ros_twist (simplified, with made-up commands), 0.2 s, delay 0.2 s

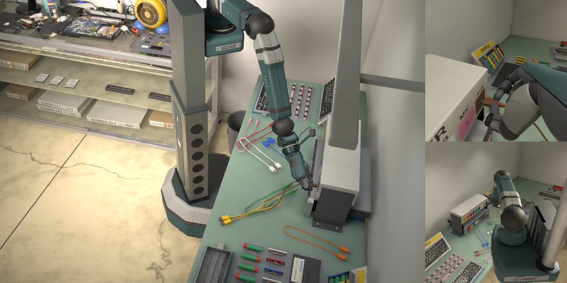R 142 -741 155, 48 -37 -79, -56 -83 5, 3, tips 16 34 107, 18 58 108, 6 46 62. Base. Camera -495 -1496 1255, 24 68 -69, 95 -32 0

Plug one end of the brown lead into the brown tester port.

twist: {linear: {x: 0.007, y: -0.001, z: 0.001}, angular: {x: 0.00, y: 0.00, z: 0.00}}
gripper: {position: 0.000}
thumb: {thumb_x: 0.000, thumb_y: 0.000, thumb_z: 0.000}
index: {index_x: 0.000, index_y: 0.000, index_z: 0.000}
middle: {middle_x: 0.000, middle_y: 0.000, middle_z: 0.000}
cmd_vel: {linear: {x: 0.000, y: 0.000}, angular: {z: 0.00}}
